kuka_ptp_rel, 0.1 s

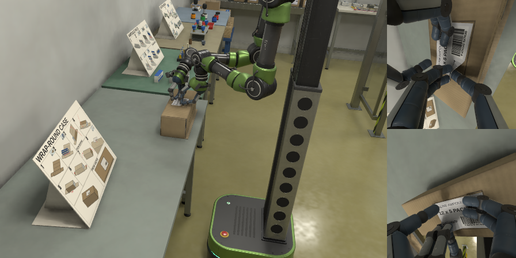R joints -14 -2 94 54 -62 110, 486 4 119, 11 31 -94, -31 -89 -33, 38, tips 0 -29 129, 12 26 130, -12 26 130. L joints -36 -5 105 0 -107 38, 435 35 131, 57 9 -82, -82 1 -57, 0, tips 0 5 146, 12 -7 147, -12 -8 146. Torso joints 817. Base. Camera 163 1673 908, 11 -87 -49, -98 -16 6

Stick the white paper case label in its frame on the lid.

R: GRIP(41.6)
R: SET_index({index_x 0.0, index_y 1.0, index_z 0.0})
R: SET_middle({middle_x 0.0, middle_y 1.1, middle_z 0.4})
